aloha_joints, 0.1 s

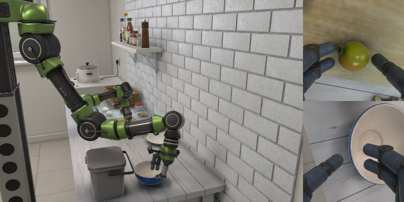R joints 31 26 78 157 108 51, 483 -470 101, -25 41 -88, 12 91 39, 26, tips 0 -22 145, 12 21 147, -12 21 147. L joints 8 14 87 -40 -94 -91, 561 359 49, 12 2 -99, -17 98 0, 48, tips 0 33 146, 12 -32 147, -12 -32 147. Torso joints 617. Camera 145 -1403 692, 31 91 -28, 95 -33 -1
[0.141, 0.238, 1.525, -0.698, -1.645, -1.591, 0.38, 0.000, 0.033, 0.146, 0.012, -0.032, 0.147, -0.012, -0.032, 0.147, 0.534, 0.455, 1.363, 2.737, 1.889, 0.891, 0.20, 0.000, -0.022, 0.145, 0.012, 0.021, 0.147, -0.012, 0.021, 0.147, 0.617]

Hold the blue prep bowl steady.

[0.142, 0.237, 1.515, -0.698, -1.635, -1.583, 0.36, 0.000, 0.029, 0.145, 0.012, -0.029, 0.147, -0.012, -0.029, 0.147, 0.529, 0.421, 1.340, 2.742, 1.834, 0.924, 0.20, 0.000, -0.020, 0.145, 0.012, 0.019, 0.147, -0.012, 0.019, 0.147, 0.617]
